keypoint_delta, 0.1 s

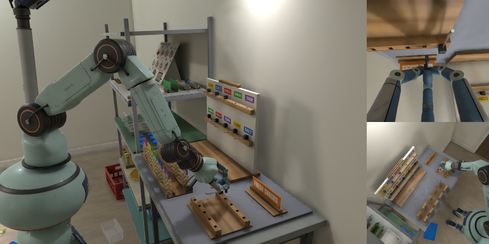R 132 528 884, 68 66 31, 0 -43 90, 11, tips 0 -16 146, 13 8 147, 8 -5 130. Base. Camera 636, -1 31 95, 100 4 0

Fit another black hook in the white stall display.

R508462523500495511499504491t500505498i494493496m500500500 B500500500
